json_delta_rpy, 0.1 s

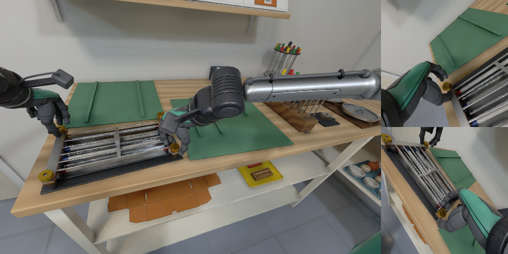R 483 -135 875, 0 -1 -100, 92 39 -1, 37, tips 15 21 124, 24 72 125, 7 72 125, -10 40 65, -22 40 59. L 636 143 875, 1 -1 -100, -100 6 -1, 37, tips 15 -20 124, 24 -73 125, 6 -73 125, -10 -40 65, -22 -40 59. Base. Head -22 25. Camera 204 -35 1184, 69 -35 -63, -37 -92 10

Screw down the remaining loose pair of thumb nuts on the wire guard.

{"right": {"position": {"x": -0.5, "y": 0.1, "z": 0.3}, "rotation": {"roll": 0.1, "pitch": 0.0, "yaw": 9.1}, "grip": 0.39}, "left": {"position": {"x": 0.1, "y": 0.7, "z": -0.3}, "rotation": {"roll": -0.1, "pitch": 0.1, "yaw": 9.1}}}
